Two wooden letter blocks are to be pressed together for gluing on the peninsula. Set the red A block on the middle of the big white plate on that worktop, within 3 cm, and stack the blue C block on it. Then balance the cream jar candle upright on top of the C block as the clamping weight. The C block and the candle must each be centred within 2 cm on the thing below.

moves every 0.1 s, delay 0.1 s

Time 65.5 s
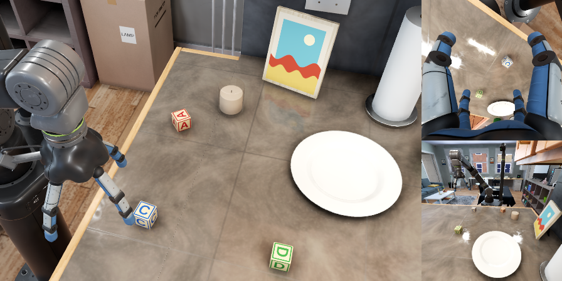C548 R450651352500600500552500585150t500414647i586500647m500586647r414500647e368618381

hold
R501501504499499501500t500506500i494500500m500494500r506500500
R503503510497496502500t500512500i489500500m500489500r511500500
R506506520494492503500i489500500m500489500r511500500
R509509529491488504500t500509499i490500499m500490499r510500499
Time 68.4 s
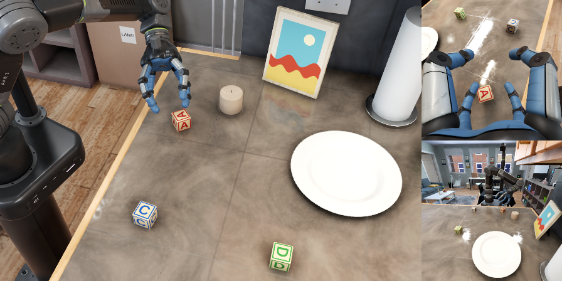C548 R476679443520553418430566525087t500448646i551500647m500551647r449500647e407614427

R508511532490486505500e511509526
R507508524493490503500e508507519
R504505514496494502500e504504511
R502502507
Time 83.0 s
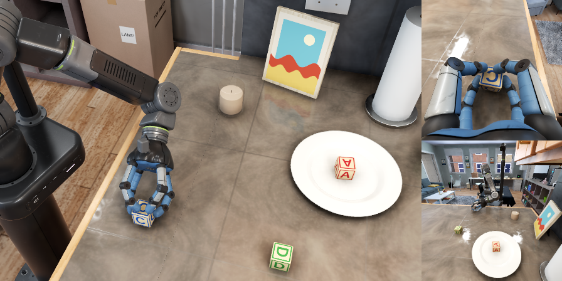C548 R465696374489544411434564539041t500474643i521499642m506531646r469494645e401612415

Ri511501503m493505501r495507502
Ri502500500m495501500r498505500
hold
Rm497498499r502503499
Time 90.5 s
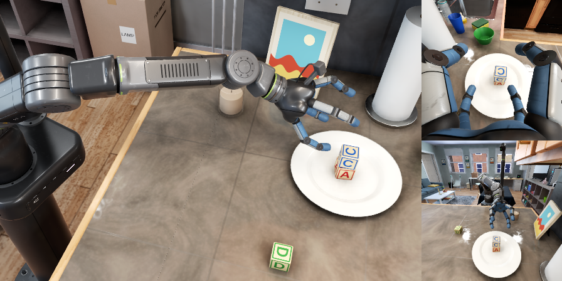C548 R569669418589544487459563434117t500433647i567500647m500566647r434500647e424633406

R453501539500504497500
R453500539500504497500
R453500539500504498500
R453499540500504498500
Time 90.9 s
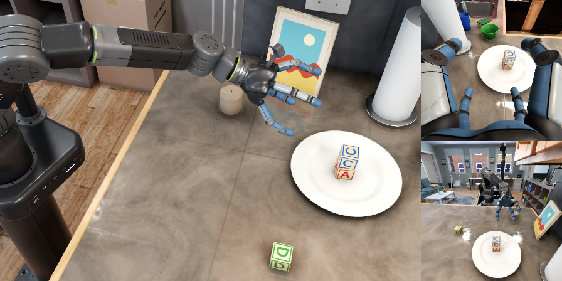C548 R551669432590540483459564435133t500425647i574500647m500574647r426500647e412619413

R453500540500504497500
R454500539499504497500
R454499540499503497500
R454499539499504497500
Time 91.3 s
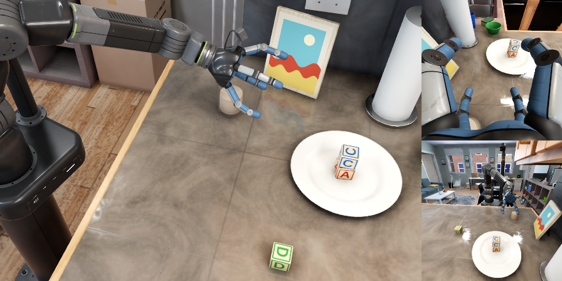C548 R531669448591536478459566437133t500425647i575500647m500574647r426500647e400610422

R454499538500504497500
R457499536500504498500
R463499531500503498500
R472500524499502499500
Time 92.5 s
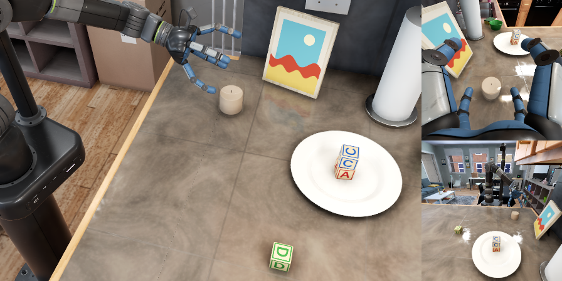C548 R509670467591531472458567439133t500425647i575500647m500574647r426500647e393607430

R514530496
R513529496
R511524496
R508517497
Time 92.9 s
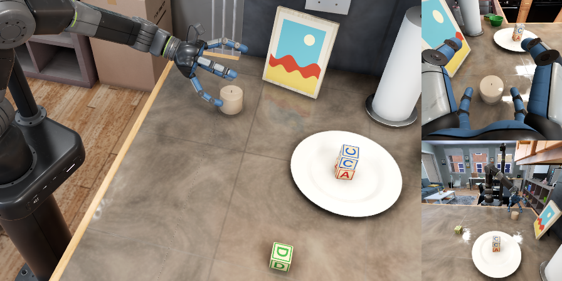C548 R514680465591531472458567439133t500425647i575500647m500574647r426500647e404612427

R504509499
hold
hold
R500500500t500504500i498500500m500498500r502500500
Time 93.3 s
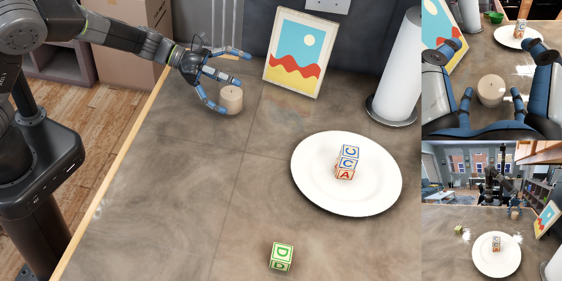C548 R516685465591531472459567439133t500425647i575500647m500574647r426500647e408614427

Rt500509500i493500500m500493500r507500500
Rt500512500i489500500m500489500r511500500
Rt500510500i489500500m500489500r511500500
Ri489500500m500489500r511500500
Rt500504500i489500500m500489500r511500500
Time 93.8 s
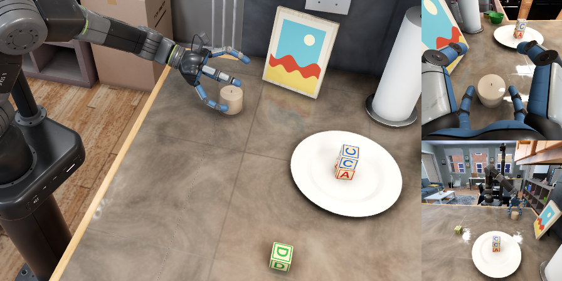C548 R516685465591531472458567439113t500436647i565500647m500565647r435500647e408614427

Rt500504500i489500500m500489500r511500500
Rt500506500i489500500m500494500r499500500
Rt500507500i495500500m500502500
Rt500508500i495500500
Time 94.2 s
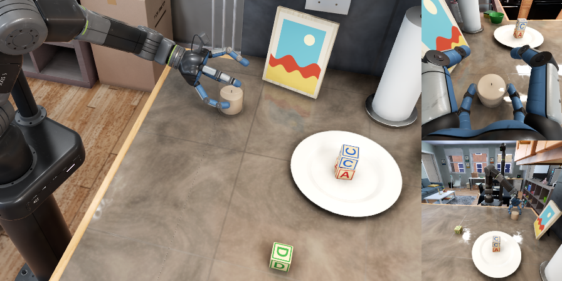C548 R516685465591531472458567439100t500441647i553500647m500557647r442499647e408614427

Rt500508500i496500500
Rt500500499m500495500r504500500
Rt500509498i483500497m500480498r519500498
Rt500518496i471500492m500466494r533500495
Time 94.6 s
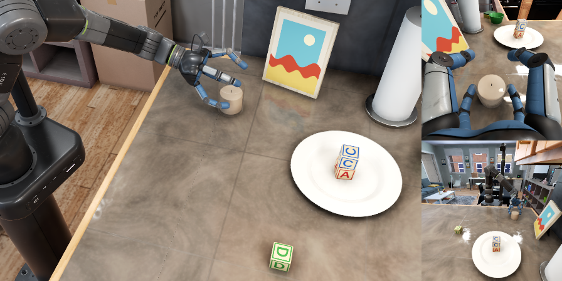C548 R516685465591531472459567439093t500450647i548500647m500559647r440500647e408614427

Rt500525494i465500487m499460489r540501490
Rt500516496i477500491m496466491r534504492
Rt500488503i523500506m494500501r503506500
Ri534502509m492502502r502509501
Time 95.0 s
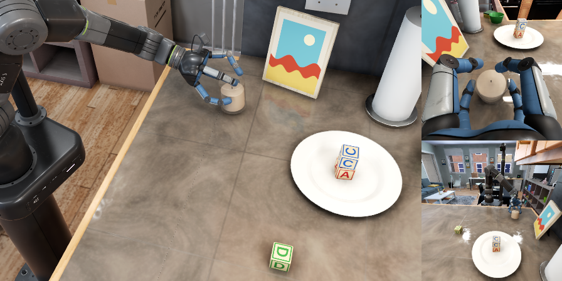C548 R516685465591531472458567439057t500471641i519498638m509545645r452490646e408614427

Ri536502508m491502502r502510501
Ri514501501m492497500r506508500
Ri501500499m492493499r509509499
Ri495500499m491490499r510509499
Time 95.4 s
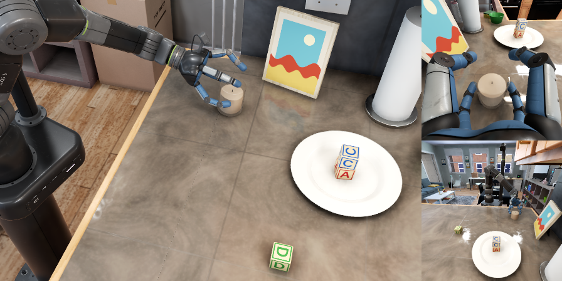C548 R516685465591531472458567439084t500454646i552500647m503554648r447497647e408614427

R500498500m491488499r512509499
R500493500m491485498r514508498
R500487500m492483498r516508498
R500479500m492482497r518508497
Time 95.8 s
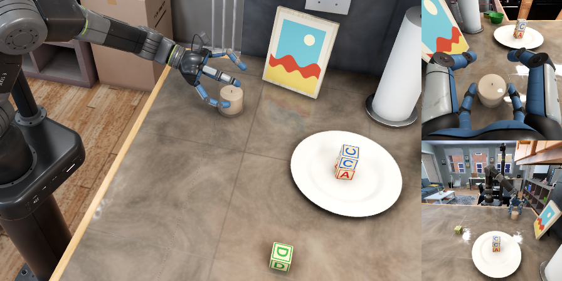C548 R517684465591531472458567439087t500453646i547500646m501556647r445499647e407614427

R500474500m492480497r519508497
R500476500m492478497r521508497
R500481500m491477496r522508496
R500489500m491476496r523509496
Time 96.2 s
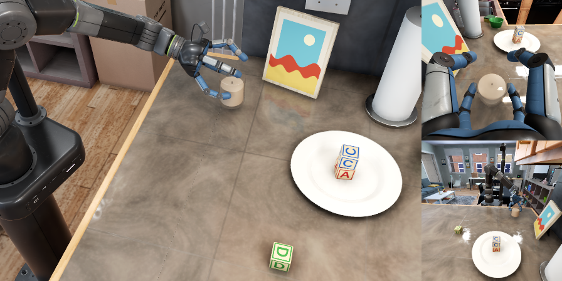C548 R517676465591531472458567439085t500453646i547500646m501555647r446499647e402611427

Rm491475495r524509495
Rm490474495r525510495
Rm490473495r526511495
Rm489473494r527512494
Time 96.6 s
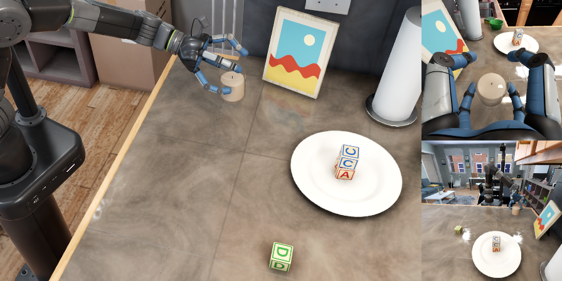C548 R517674465591531472458567439083t500453646i547500646m502553647r447497647e401610427

Rm488472494r528513494
Rm487472493r529513493
R501499498m486471493r530514493
R507496494m486470493r530515493
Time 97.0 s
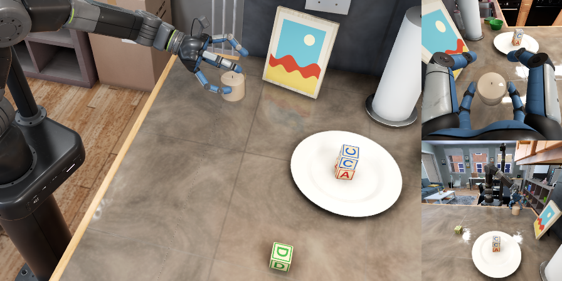C548 R517674465591531472459567439082t500453646i547500646m504552647r448497647e401610427

R515491486500499501500m485469492r531515492
R526486477500498501500r532516492
R534482470500497501500m484468491r533516491
R540480464500497500500m483467491r534517491
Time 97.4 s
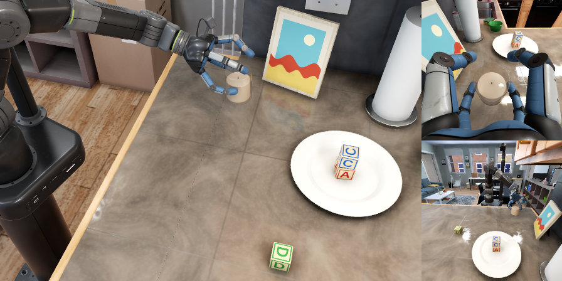C548 R521671460591531473459567438082t500453646i547500646m504551647r448496647e401610426

R542479462500497500500
R544480460501496501500m482466490r535518490
R544481461501496501500m482465490r535518489
R545483459500496501500m481464489r536519489e519515480
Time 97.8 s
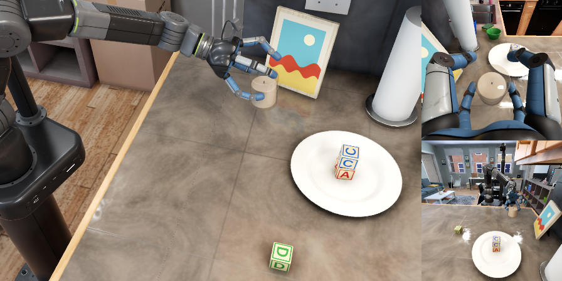C548 R537664447592532477460567437082t500453646i547500646m504551647r449496647e404613421

R544484461500496500500m481463489r537519488
R545486459500497500500m480463488r538520488
R545486460500496500500m480462488
R545488459500496501500m479461487r539521487
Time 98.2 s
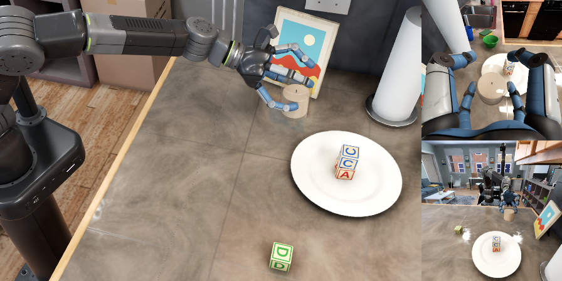C548 R554658432592533481463567435082t500453646i547500646m504551647r449496647e411619414

R545489459500496501500
R546492461500497501500m478460486r540522486
R544497462500497500500m478459486r541522485
R536506467500497500500m477458485r541523485
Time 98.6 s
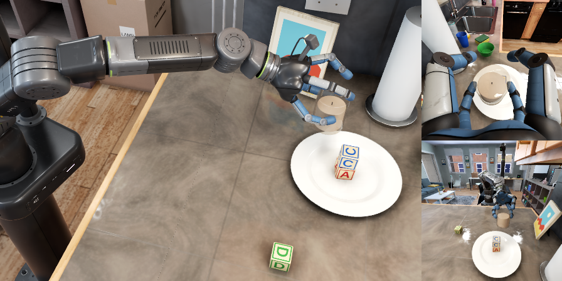C548 R571655417592535485464566434082t500453646i547500646m504551647r449496647e423631408

R525515475r542523484
R513522487m476457484r543524484
R505523495r543524483
R501518499r543525483
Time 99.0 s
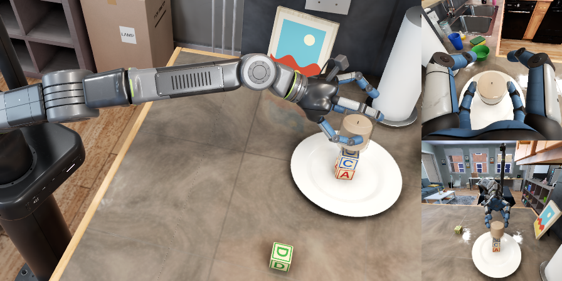C548 R582661408593535488466566433081t500453646i547500646m504551647r449496647e432646406

R500512500m475457483
Rm474457483r543526483
hold
Rr543527482
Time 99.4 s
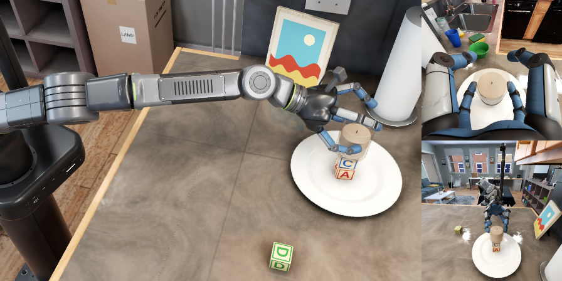C548 R582665408593535488466566433081t500453646i547500646m504551647r449496647e432646406

Rm473457482
R500500500m472457482r543528482
Rt500495500i504500500m471461484r539529484
R500498500
R501497500t500495500i505500500m471462484r538529484
